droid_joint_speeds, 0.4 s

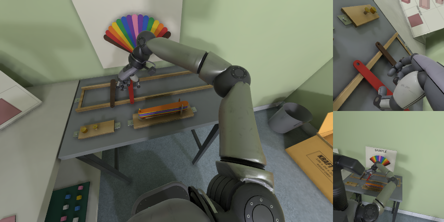R joints 110 32 81 75 -49 -69 -45, 539 -13 38, 0 0 -100, 10 99 0, 14, tips 14 21 91, 14 58 92, 5 36 63, -8 34 56. Torso joints 523. Base. Camera 121 -27 389, 58 -21 -79, -34 -94 0

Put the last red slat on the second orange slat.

[-0.06, 0.03, -0.05, 0.10, -0.03, 0.12, 0.00, 0.83, 0.000, 0.000, 0.000, 0.000, 0.000, 0.000, 0.000, 0.000, 0.000, 0.000, 0.000, 0.000, 0.000, 0.000, 0.000, 0.000]
